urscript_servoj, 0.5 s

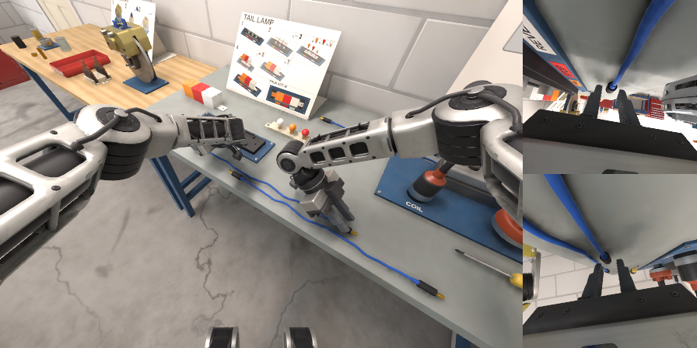R joints 82 15 -123 79 98 -106 11, 350 -206 829, -45 -64 -62, 82 -58 0, 25. L joints 76 1 -124 39 53 -72 -63, 640 209 822, 45 65 -62, -82 57 0, 28. Torso joints 425. Base. Head 0 50. Camera 117 0 1294, 64 0 -77, 0 -100 0
servoj([1.4230, 0.2559, -2.1387, 1.3832, 1.7133, -1.8431, 0.1924]) # right
rq_move(196) # right
servoj([1.3303, 0.0098, -2.1680, 0.6774, 0.9315, -1.2636, -1.0981]) # left
rq_move(189) # left
set_torso([0.425])
set_base([0.000, 0.000, 0.0000])
set_head([-0.0007, 0.8790])

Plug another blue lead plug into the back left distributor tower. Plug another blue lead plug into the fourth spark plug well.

servoj([1.3959, 0.2457, -2.1449, 1.3471, 1.6957, -1.8290, 0.1763]) # right
servoj([1.3135, -0.0001, -2.1679, 0.6484, 0.9261, -1.2502, -1.1025]) # left
set_base([0.000, 0.000, 0.0004])
set_head([-0.0004, 0.8763])
